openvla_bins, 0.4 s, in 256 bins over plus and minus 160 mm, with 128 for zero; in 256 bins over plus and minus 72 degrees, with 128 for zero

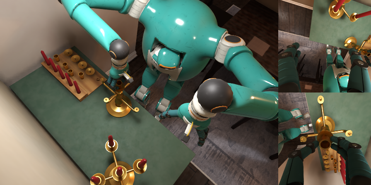R -92 -46 866, -10 45 89, -73 58 -37, 30, tips 0 -24 146, 12 23 147, -12 23 147. L 139 116 605, -10 47 88, -85 -50 17, 126, tips 0 75 145, 12 -74 147, -12 -74 147. Base. Camera 1014, 10 -47 -88

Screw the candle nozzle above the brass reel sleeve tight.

126 127 128 136 92 58 60 128 128 128 128 128 128 128 128 128 128 128 128 128 128 128 255 128 128 128 128 128 128 128 128 128 128 128 128
